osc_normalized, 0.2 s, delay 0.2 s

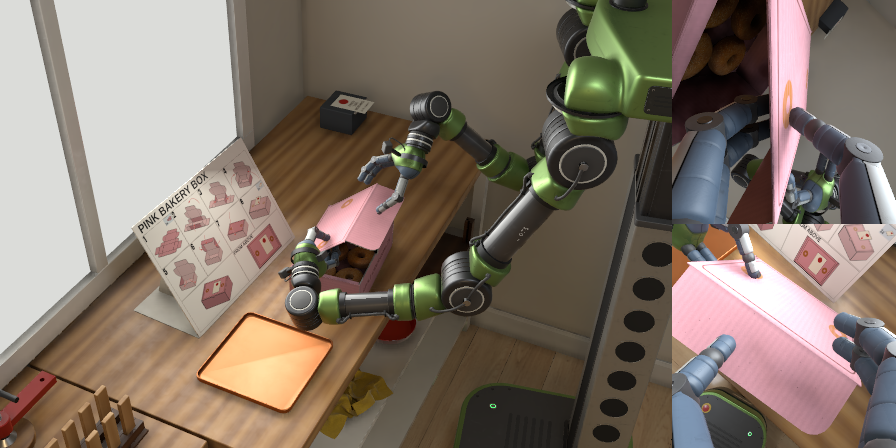R 502 -33 236, 63 25 -74, 55 -82 19, 85, tips 0 -52 145, 12 50 147, -12 50 147. L 585 69 146, -11 -95 -28, 53 -29 80, 5, tips 0 12 144, 12 -11 146, -12 -10 144. Base. Camera 163 1589 1414, 20 -77 -61, -97 -26 0

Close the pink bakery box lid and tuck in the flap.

[0.057, 0.021, -0.090, -0.095, -0.077, 0.045, -0.20, 0.000, 0.045, 0.000, 0.000, -0.029, 0.000, 0.000, -0.031, 0.000, 0.000, 0.000, 0.000, 0.000, 0.000, 0.000, 1.00, 0.000, 0.000, 0.000, 0.000, 0.000, 0.000, 0.000, 0.000, 0.000, 0.000, 0.000, 0.000]
